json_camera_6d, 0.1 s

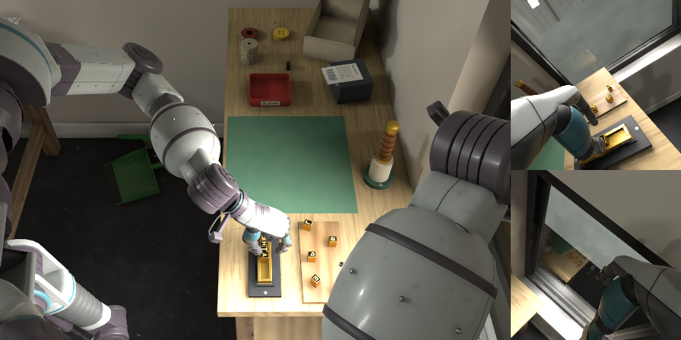R 341 91 764, -1 62 78, 98 -14 12, 119, tips 21 -14 152, 30 130 154, 6 130 155. L 31 189 1334, 2 63 78, -100 5 -2, 15, tips 21 -33 153, 23 -84 155, 9 -54 93. Base. Camera 1244, 1 -62 -78
{"right": {"position": [0.341, 0.091, 0.764], "rotation": [-0.182, -0.771, 0.610, 0.983, -0.139, 0.117], "gripper": 0.119, "thumb": [0.021, -0.014, 0.152], "index": [0.030, 0.130, 0.154], "middle": [0.006, 0.130, 0.155]}, "left": {"position": [0.031, 0.189, 1.334], "rotation": [0.047, 0.778, -0.626, -0.999, 0.047, -0.017], "gripper": 0.015, "thumb": [0.021, -0.033, 0.153], "index": [0.023, -0.084, 0.155], "middle": [0.009, -0.054, 0.093]}, "base": [0.000, 0.000, 0.000]}

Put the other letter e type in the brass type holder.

{"right": {"position": [0.342, 0.091, 0.764], "rotation": [-0.182, -0.771, 0.610, 0.983, -0.139, 0.117], "gripper": 0.119, "thumb": [0.021, -0.014, 0.152], "index": [0.030, 0.130, 0.154], "middle": [0.006, 0.130, 0.155]}, "left": {"position": [0.049, 0.190, 1.324], "rotation": [-0.092, 0.775, -0.625, -0.996, -0.068, 0.063], "gripper": 0.015, "thumb": [0.022, -0.033, 0.153], "index": [0.023, -0.084, 0.155], "middle": [0.009, -0.054, 0.093]}, "base": [0.000, 0.000, 0.000]}
